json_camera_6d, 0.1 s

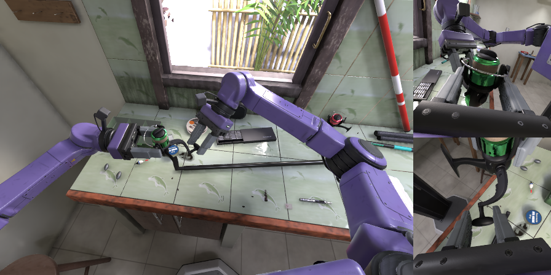R -30 25 564, -55 79 28, -62 -61 49, 38. L -130 14 511, 100 5 -4, -6 76 -65, 62. Base. Head -9 50. Camera 657, 0 -64 -77
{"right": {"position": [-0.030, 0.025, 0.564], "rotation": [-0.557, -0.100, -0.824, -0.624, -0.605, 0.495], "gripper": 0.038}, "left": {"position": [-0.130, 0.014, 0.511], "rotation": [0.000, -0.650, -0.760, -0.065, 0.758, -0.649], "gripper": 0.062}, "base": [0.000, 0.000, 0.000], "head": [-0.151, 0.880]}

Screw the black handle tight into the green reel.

{"right": {"position": [-0.024, 0.011, 0.534], "rotation": [-0.554, -0.102, -0.826, -0.627, -0.601, 0.495], "gripper": 0.029}, "left": {"position": [-0.129, 0.014, 0.510], "rotation": [-0.004, -0.649, -0.761, -0.064, 0.759, -0.648], "gripper": 0.052}, "base": [0.000, 0.000, 0.000], "head": [-0.151, 0.880]}
